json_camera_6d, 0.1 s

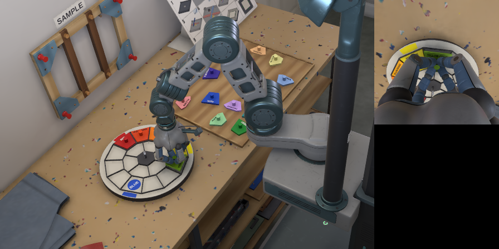R -41 110 1759, 13 68 72, -82 48 -31, 9, tips 0 -13 157, 13 0 157, 0 15 156, -15 0 156. Base. Camera 1388, -13 -68 -72
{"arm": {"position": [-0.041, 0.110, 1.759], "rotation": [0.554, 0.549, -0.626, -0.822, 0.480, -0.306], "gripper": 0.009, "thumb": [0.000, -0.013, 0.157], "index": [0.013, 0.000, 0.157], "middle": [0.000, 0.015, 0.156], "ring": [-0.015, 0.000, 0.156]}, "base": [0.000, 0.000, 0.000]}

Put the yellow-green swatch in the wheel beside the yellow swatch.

{"arm": {"position": [-0.039, 0.112, 1.762], "rotation": [0.554, 0.550, -0.625, -0.822, 0.480, -0.307], "gripper": 0.000, "thumb": [0.000, -0.006, 0.153], "index": [0.003, 0.000, 0.151], "middle": [0.000, 0.005, 0.151], "ring": [-0.004, 0.000, 0.151]}, "base": [0.000, 0.000, 0.000]}
